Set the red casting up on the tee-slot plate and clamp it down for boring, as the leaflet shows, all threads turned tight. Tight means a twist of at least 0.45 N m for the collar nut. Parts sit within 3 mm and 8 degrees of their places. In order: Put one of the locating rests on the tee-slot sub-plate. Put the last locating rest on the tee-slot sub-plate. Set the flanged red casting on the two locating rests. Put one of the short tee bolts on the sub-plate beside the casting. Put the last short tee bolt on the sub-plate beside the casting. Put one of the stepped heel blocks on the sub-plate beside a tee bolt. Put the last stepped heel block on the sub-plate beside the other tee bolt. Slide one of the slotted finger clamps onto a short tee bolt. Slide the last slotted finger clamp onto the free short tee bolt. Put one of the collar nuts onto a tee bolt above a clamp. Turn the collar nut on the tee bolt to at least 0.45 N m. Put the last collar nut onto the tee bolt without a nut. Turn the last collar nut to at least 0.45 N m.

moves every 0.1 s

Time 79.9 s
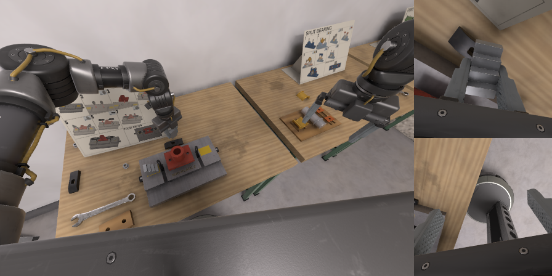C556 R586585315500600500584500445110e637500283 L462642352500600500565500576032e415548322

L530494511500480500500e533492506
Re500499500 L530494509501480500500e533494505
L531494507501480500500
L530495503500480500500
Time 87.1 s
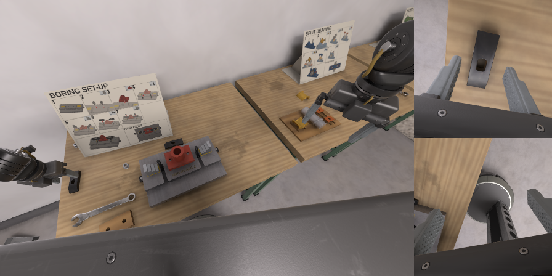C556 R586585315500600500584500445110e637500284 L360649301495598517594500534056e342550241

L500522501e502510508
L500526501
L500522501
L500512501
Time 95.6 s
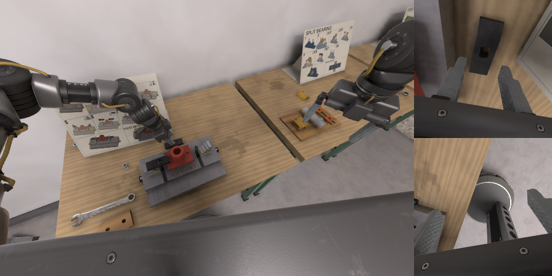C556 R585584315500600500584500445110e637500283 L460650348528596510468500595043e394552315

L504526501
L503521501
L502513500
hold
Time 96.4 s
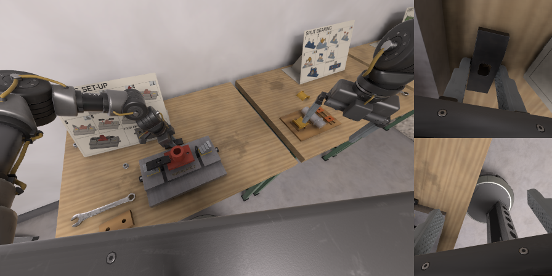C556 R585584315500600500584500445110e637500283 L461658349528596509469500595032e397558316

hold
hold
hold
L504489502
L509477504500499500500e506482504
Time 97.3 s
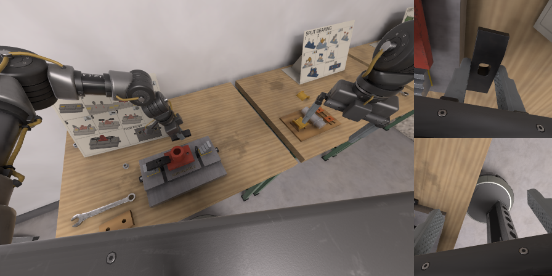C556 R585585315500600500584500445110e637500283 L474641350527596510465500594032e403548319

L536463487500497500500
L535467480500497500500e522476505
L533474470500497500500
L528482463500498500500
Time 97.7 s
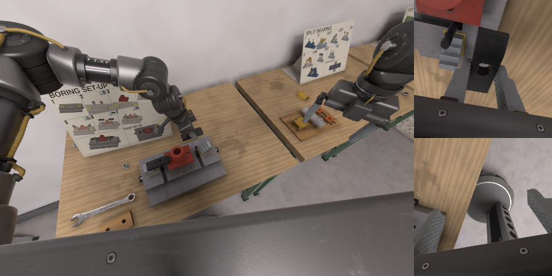C556 R585585315500600500584500445110e637500283 L488628341527596512461500592032e413539321

L519493464500498500500
L509501471
L502503483
hold
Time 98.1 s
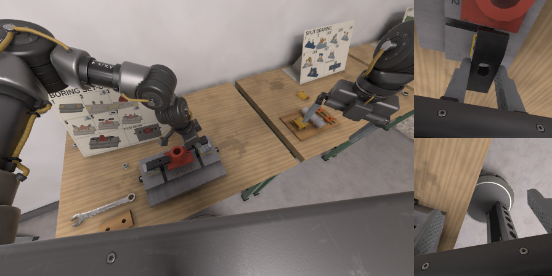C556 R585585315500600500584500445110e637500283 L492628331526596512460499591032e417539322

hold
hold
hold
hold
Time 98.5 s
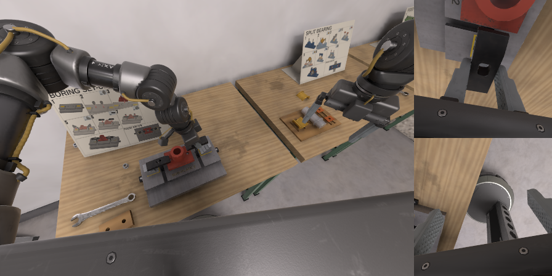C556 R585585315500600500584500445110e637500283 L492628331526596512460500592032e417539322

L500504499
L500510499
L500512499
L500511499
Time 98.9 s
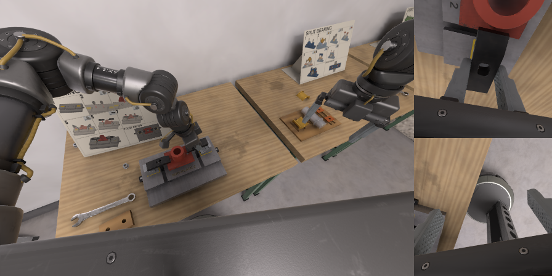C556 R585585315500600500584500445110e637500283 L492632331526596512460500591032e417542322

L500511499e501508501
L500512499e502506501
L500511500
L500511500
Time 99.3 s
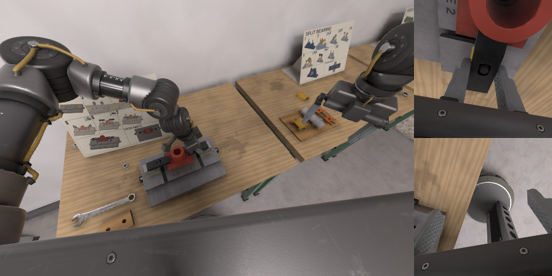C556 R585585315500600500584500445110e637500284 L492638331526596512460500592032e418545323

L500506500500500499500
hold
hold
L500501499500500500511
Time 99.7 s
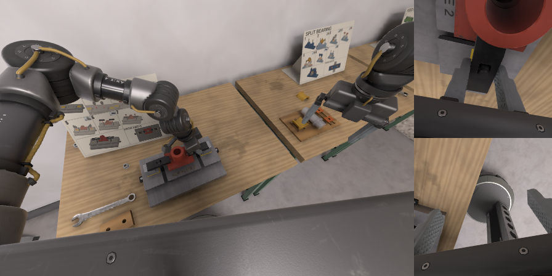C556 R585585315500600500584500445110e637500284 L492639331527596512460500592032e417547323

hold
hold
hold
hold
hold
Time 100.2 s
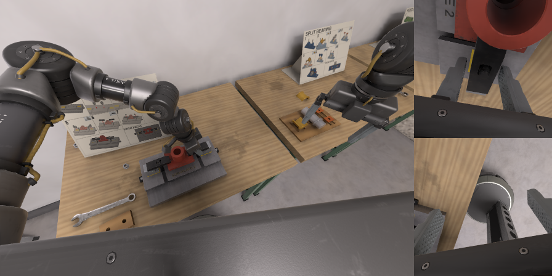C556 R585585315500600500584500445110e637500284 L492640330527596512460500592043e418547323

L499485500
L496470500500501501497
L481464498501505503500
L465468494501510505500
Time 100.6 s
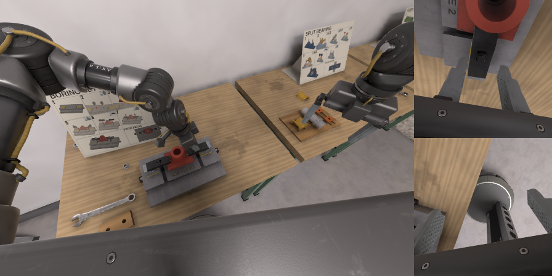C556 R585585315500600500584500445110e637500284 L487629330525596512464498593040e414540322

L451476493501513506500e463472485
L444486492500513506500e459478482
L440496492500513506500e457488480
L440503492500514506500e456495479
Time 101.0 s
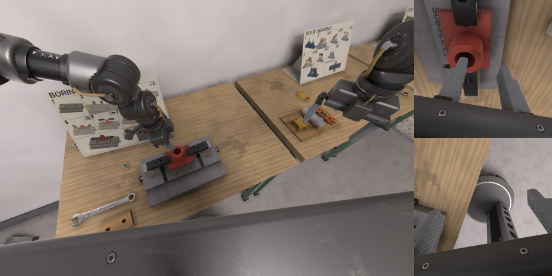C556 R586584315500600500584500445110e637500283 L464623327519598509483495598040e398530315

L441509492500514506500
L443513491500513507500
L443517491499513507500
L444520492499514506500
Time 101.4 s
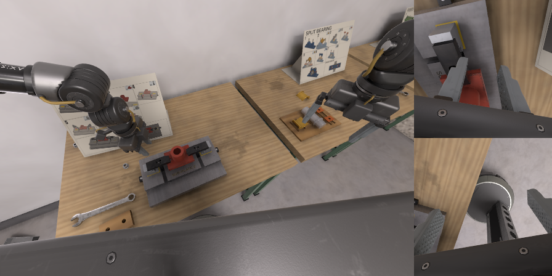C556 R585585315500600500584500445110e637500283 L441629323511599505503495600040e382532306

L446524493499514506500e471512480
L447528493499514506500e475513481
L450531493499513506500e477516482
L454532493499513505500e480523483
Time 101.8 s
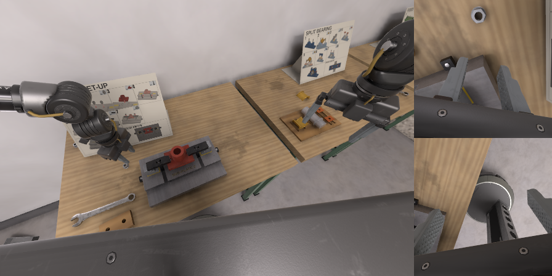C556 R586584315500600500584500445110e637500283 L419641320504600502522497597040e370538297

L462529495499511505500e482525485
L472524496499509504500
L485515498
hold
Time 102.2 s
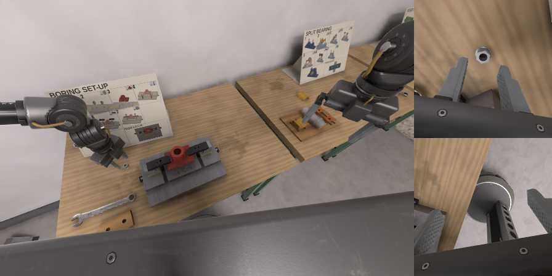C556 R586585315500600500584500445110e637500284 L410650319501600500533500595040e366547293

L500500500
hold
hold
L500511500
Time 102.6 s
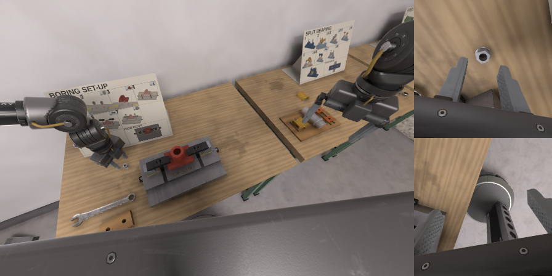C556 R585585315500600500584500445110e637500284 L409650319500600500532499595040e365547293

L500521500
L500525500
L500520501500501501500
L500512500
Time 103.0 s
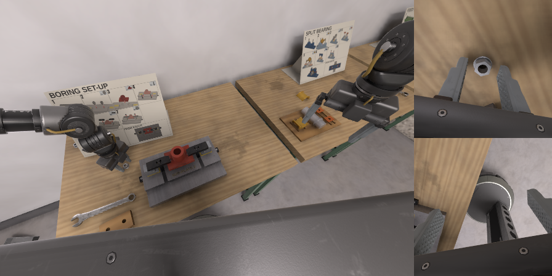C556 R586585315500600500584500445110e637500283 L410659319500600500533500594040e367553294

hold
hold
L500500499500500500460
hold
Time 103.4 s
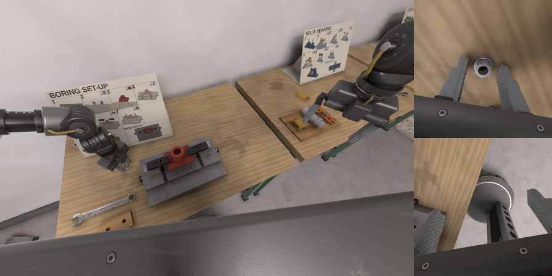C556 R585585315500600500584500445110e637500284 L410659319500600500533500594032e367553294

hold
hold
hold
hold
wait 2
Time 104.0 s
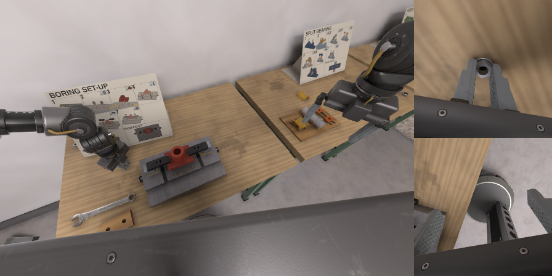C556 R585585315500600500584500445110e637500284 L410659319500600500533500594018e367553294

L503489500500502500500
L507477499500505500500
L515468498500510500500
L523464497500515500500
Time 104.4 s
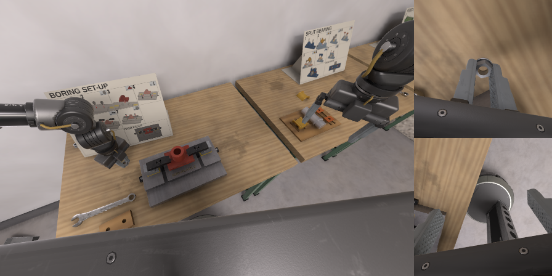C556 R586585315500600500584500445110e637500284 L414650318500600500542500591018e367549295

L530463497500518500500e517472515
L533465497500518500500
L535468496499518500500
L537471496499518500500
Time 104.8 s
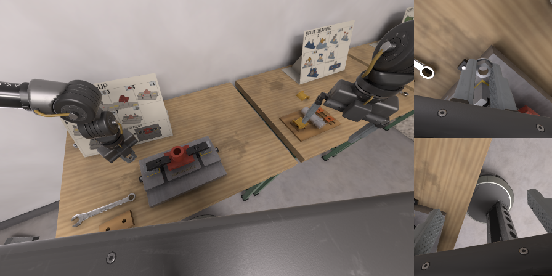C556 R585585315500600500584500445110e637500284 L427635317500600500564500577018e375538301

L538473495500518500500
L540476495500518500500
L542481495499518500500e538482520
L542487495499518500500e542486520
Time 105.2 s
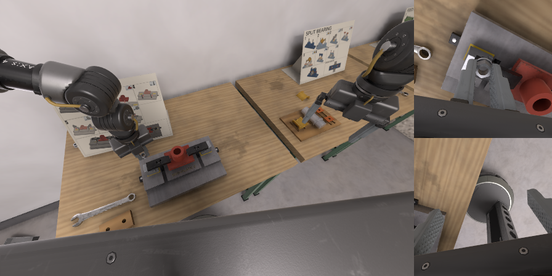C556 R586585315500600500584500445110e637500284 L444626315499600500582500557018e389530310

L537495496500515500500
L527501497500511500500
L514503498
L504502499500502499500
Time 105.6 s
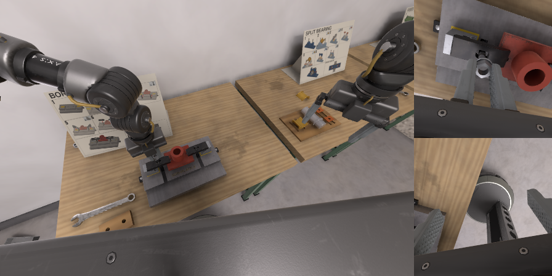C556 R585585315500600500584500445110e637500284 L454626314499600500589501546018e400529315

hold
hold
hold
L501504500
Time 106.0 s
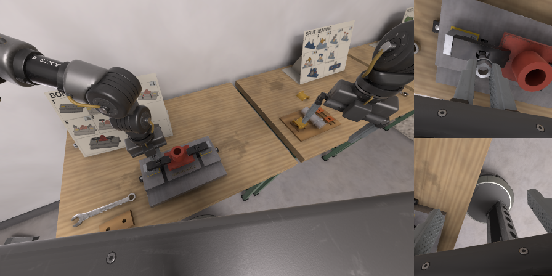C556 R585585315500600500584500445110e637500284 L454627314500600500589500546018e400529315

L500509500
L499512499
L499512499
L500510499
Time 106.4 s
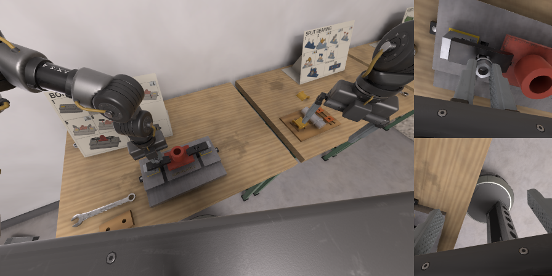C556 R586585315500600500584500445110e637500284 L454631314500600500589500546018e400533316

L500507500
L500505500
L500505500
hold
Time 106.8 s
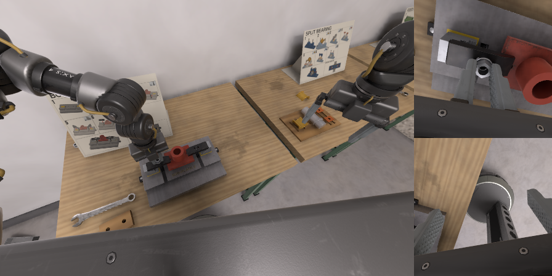C556 R585585315500600500584500445110e637500284 L454634314500600500589500546018e400535317

hold
hold
L500500500500522501500
L500500500500544501500e503496501
L500500500500555500500
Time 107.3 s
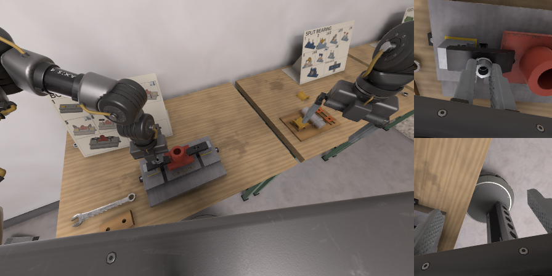C556 R585585315500600500584500445110e637500284 L454634314499600500598501517018e401535317

L499500500500555500500
L499500500500556500500e501497500
L500500500500556500500
L500500500500556500500
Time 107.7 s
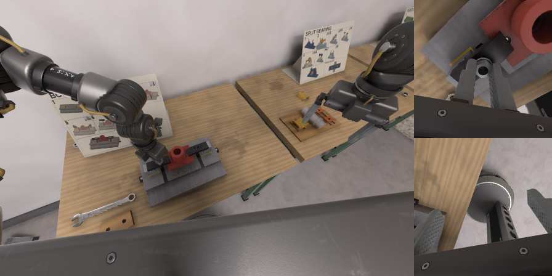C556 R585585315500600500584500445110e637500284 L454634314500600500582500442018e401534317

L500500500500556500500
L500500500500556500500e501497499
L500500500500556500500
L500500500500556500500
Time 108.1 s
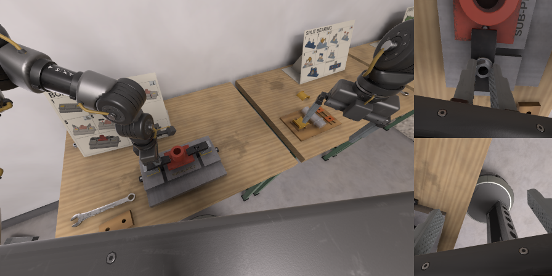C556 R586584315500600500584500445110e637500283 L453633314500600500515500401018e402533317

L500500500500555500500
L500500500500556500500e503496500
L500500500500556500500
L500500500500556501500
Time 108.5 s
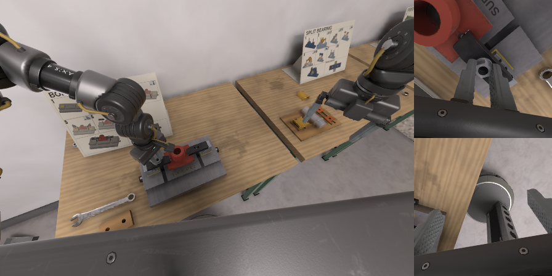C556 R586584315500600500584500445110e637499283 L454633314500600500440500420018e402532317

L500500499500552501500
L500500499500534500500
hold
hold
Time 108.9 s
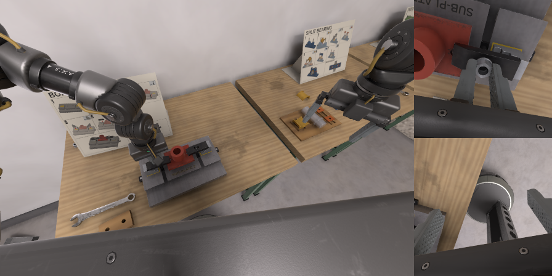C556 R585584315500600500584500445110e637500283 L453633314500600501409500458018e402532317

hold
hold
L500500500500501500510
L500500500500501500508
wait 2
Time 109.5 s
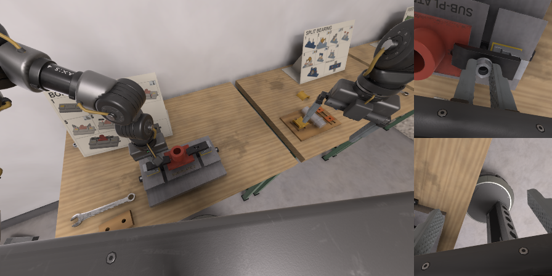C556 R585584315500600500584500445110e637500283 L454633314500600501409500459018e402532317

hold
hold
hold
hold
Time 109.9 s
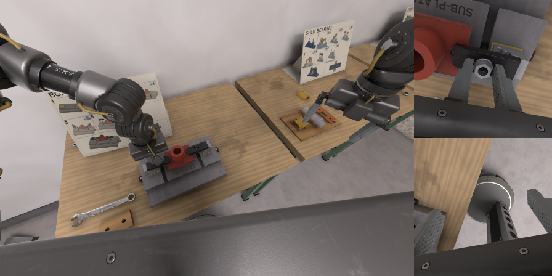C556 R585584315500600500584500445110e637500283 L454633314500600501409500459026e402532317

L500500500500488500500
L500500500500466500500e503498501
L500499500500450500500
L500499500500445500500
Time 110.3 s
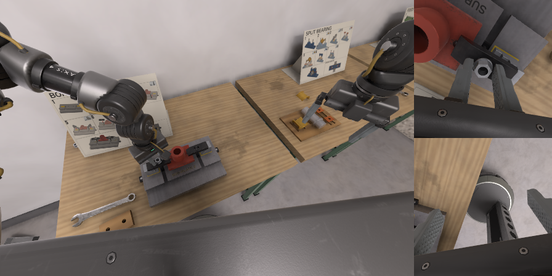C556 R585585315500600500584500445110e637500284 L454634314499600501433500426026e402532317

L500500499500444499500
L500500500500444500500e499501500
L500500500500444500500
L500499500501444500500
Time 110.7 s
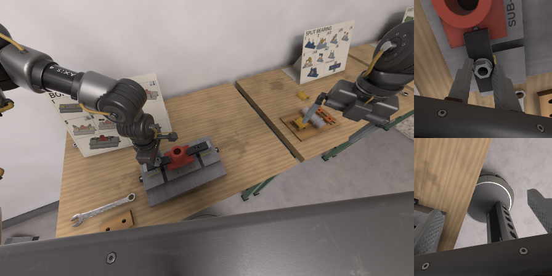C556 R586585315500600500584500445110e637500283 L454634314499600500506500400026e402533317

L500499500501444500500e499501500
L500500500501443500500
L500500500500443499500
L500500500500443499500e499501499
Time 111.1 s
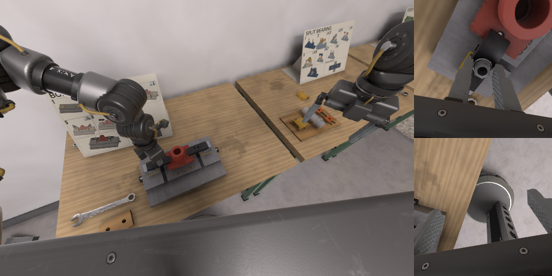C556 R585585315500600500584500445110e637500284 L454633314500600500577501436026e401534317

L499500500500444500500
L500500500500444500500
L500499500501444500500
L500499500501444500500e500500501
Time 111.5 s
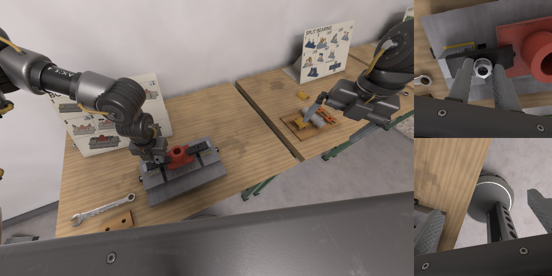C556 R585584315500600500584500445110e637500283 L453633314500600501599500510026e401535317

L500500499500444500500
L500500499500443500500
L500501499500444500500e500501500
L500500500500444500500
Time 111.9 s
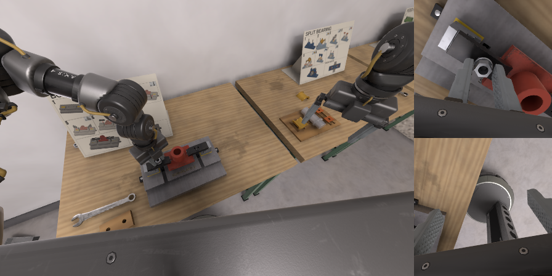C556 R585585315500600500584500445110e637500284 L454634313499600500561500579026e401536317

L500499500500444499500
L500499500501443499500e498500499
L499500500501443500500
L500500500500444500500
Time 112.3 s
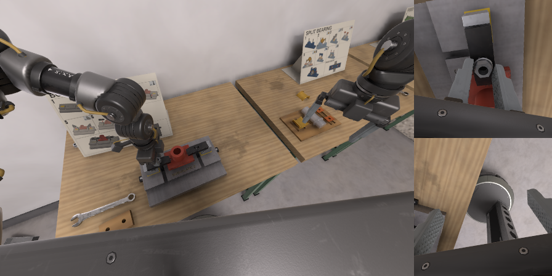C556 R586584315500600500584500445110e637500283 L454633314500600501486499599026e400535317

L500500500500444500500
L500500500500443499500e499501500
L500499500500456499500
L500500500500477500500
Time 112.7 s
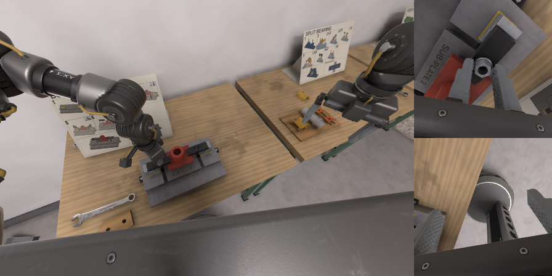C556 R585585315500600500584500445110e637500284 L453634314500600501422499563026e400537317

hold
hold
L500499500500500500474
hold
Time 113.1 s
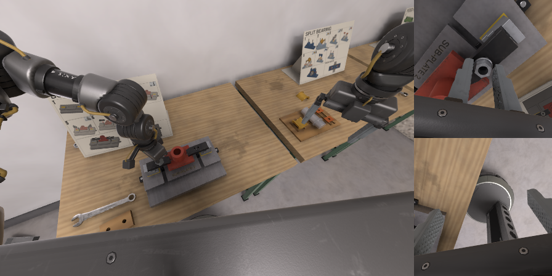C556 R585585315500600500584500445110e637500284 L454634314499600501418499558026e400537317

hold
hold
hold
hold
L500500499500513500500
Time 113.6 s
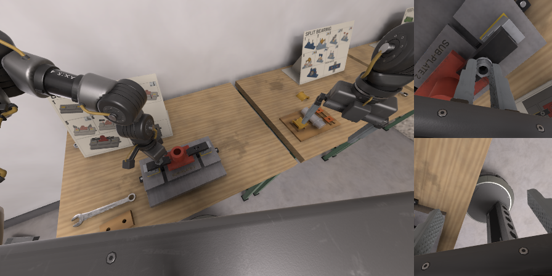C556 R585585315500600500584500445110e637500284 L454634314499600501418499558018e400537317

L500500499500534500500
L500500499499550500500
L500500500499556500500e501497499
L500500500500557501500
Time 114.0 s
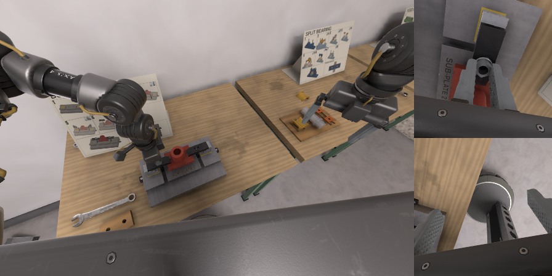C556 R586585315500600500584500445110e637500284 L454633314500600500466500594018e400536317

L500500499500557501500
L499500500500557501500
L499500500499556500500e501497500
L499500500499556500500
